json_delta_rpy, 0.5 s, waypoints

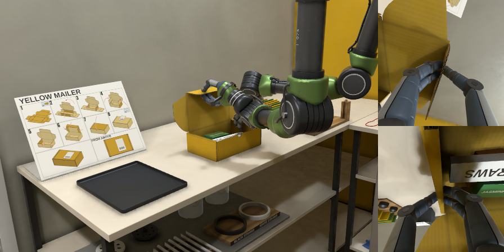R 580 -125 865, 50 0 -87, 1 100 0, 3, tips 0 -11 145, 12 10 146, -12 10 147. L 597 58 1030, 99 -5 -10, 11 18 98, 0, tips 0 9 144, 12 -3 145, -12 -7 145. Base. Camera -402 1020 1306, 72 -63 -28, -67 -74 -5

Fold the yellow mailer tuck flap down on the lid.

{"right": {"position": {"x": 0.1, "y": -0.5, "z": -0.6}, "rotation": {"roll": -0.1, "pitch": 0.1, "yaw": 0.0}, "grip": 0.00, "thumb": {"thumb_x": 0.0, "thumb_y": 23.4, "thumb_z": -12.4}, "index": {"index_x": 0.0, "index_y": -18.0, "index_z": -8.6}, "middle": {"middle_x": 0.0, "middle_y": -18.9, "middle_z": -8.8}}, "left": {"position": {"x": 3.7, "y": -3.0, "z": -22.5}, "rotation": {"roll": 3.8, "pitch": -17.6, "yaw": 1.4}, "thumb": {"thumb_x": 0.0, "thumb_y": -5.7, "thumb_z": -2.8}, "index": {"index_x": 0.0, "index_y": 2.3, "index_z": -0.5}, "middle": {"middle_x": 0.0, "middle_y": 4.5, "middle_z": -1.4}}, "base": {"forward": -0.1, "left": 0.0, "turn_left": 0.0}}
